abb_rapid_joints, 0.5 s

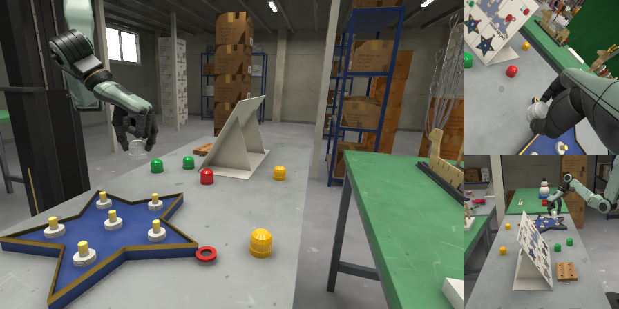R joints 56 9 110 34 -99 -53, 436 -309 159, 0 0 -100, 99 15 1, 22, tips 20 28 149, 20 84 150, 8 53 77, -13 50 70. Torso joints 786. Base. Camera 778 -913 330, -14 95 -28, 99 15 3
MoveAbsJ [55.8,9.3,109.9,33.7,-99.3,-52.8], vmax, fine, tool0;
g_MoveTo 21.8;
Set_thumb [19.6,27.6,148.7];
Set_index [19.6,84.3,150.3];
Set_middle [8.1,52.6,77.1];
Set_ring [-13.4,49.8,69.9];
Set_torso [785.5];
Set_base [0.0,0.0,0.0];

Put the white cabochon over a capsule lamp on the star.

MoveAbsJ [61.5,27.1,90.0,36.8,-103.0,-62.3], vmax, fine, tool0;
g_MoveTo 7.2;
Set_thumb [20.2,39.2,146.6];
Set_index [21.6,71.3,147.3];
Set_middle [8.1,53.6,75.9];
Set_ring [-13.4,51.0,67.7];
